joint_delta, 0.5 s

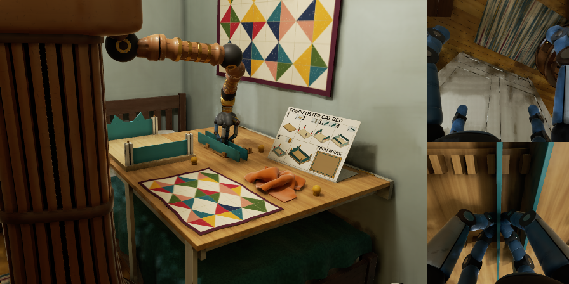R joints 85 87 -121 78 96 -55 -73, 524 -764 54, 7 3 -100, 43 90 5, 5, tips 0 -12 178, 13 2 178, 2 13 178, -11 -2 177. L joints -42 47 83 94 -47 -98 43, 664 327 40, 0 0 -100, 0 -100 0, 195, tips 0 110 179, 110 0 179, 0 -110 179, -110 0 179. Torso joints 431. Base. Camera -1393 -290 645, 94 -20 -29, -20 -98 2

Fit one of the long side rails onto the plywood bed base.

R508515510518503489507495t500523484i466496475m497467476r529503477 B500500500
